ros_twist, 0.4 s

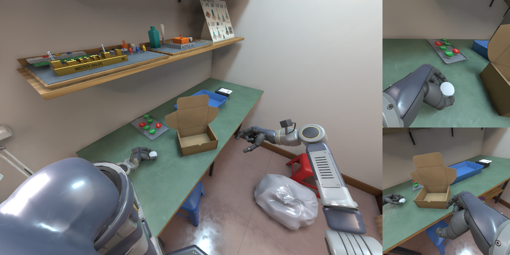R 566 55 190, -45 55 -70, 78 63 0, 41, tips 15 8 124, 15 85 126, 7 43 75, -10 40 66, -21 39 60. L 386 475 28, 71 -30 -64, -40 -92 0, 24, tips 15 -19 124, 15 -72 125, 6 -44 63, -10 -42 57, -22 -41 52. Base. Head 31 40. Camera 106 45 626, 65 40 -65, 52 -85 0

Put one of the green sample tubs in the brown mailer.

right_twist: {linear: {x: 0.000, y: 0.000, z: 0.000}, angular: {x: 0.00, y: 0.00, z: 0.00}}
right_gripper: {position: 0.041}
right_thumb: {thumb_x: 0.000, thumb_y: 0.000, thumb_z: 0.000}
right_index: {index_x: 0.000, index_y: 0.000, index_z: 0.000}
right_middle: {middle_x: 0.000, middle_y: 0.000, middle_z: 0.000}
right_ring: {ring_x: 0.000, ring_y: 0.000, ring_z: 0.000}
right_little: {little_x: 0.000, little_y: 0.000, little_z: 0.000}
left_twist: {linear: {x: 0.005, y: -0.003, z: 0.026}, angular: {x: 0.37, y: 0.39, z: -0.19}}
left_gripper: {position: 0.009}
left_thumb: {thumb_x: 0.001, thumb_y: 0.003, thumb_z: 0.000}
left_index: {index_x: 0.001, index_y: -0.002, index_z: 0.002}
left_middle: {middle_x: 0.000, middle_y: 0.000, middle_z: 0.006}
left_ring: {ring_x: 0.000, ring_y: 0.001, ring_z: 0.004}
left_little: {little_x: 0.000, little_y: 0.000, little_z: 0.000}
cmd_vel: {linear: {x: 0.000, y: 0.000}, angular: {z: 0.000}}
head: {pan: 0.00, tilt: 0.00}
